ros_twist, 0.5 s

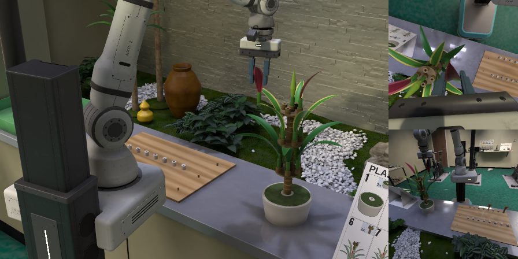R 443 -268 466, -10 -1 -100, -16 99 1, 29. Base. Camera -988 -831 999, 80 44 -41, 47 -88 -2

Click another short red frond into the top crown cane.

twist: {linear: {x: -0.015, y: -0.162, z: 0.041}, angular: {x: 0.00, y: 0.02, z: -0.59}}
gripper: {position: 0.000}
cmd_vel: {linear: {x: 0.000, y: 0.000}, angular: {z: 0.000}}
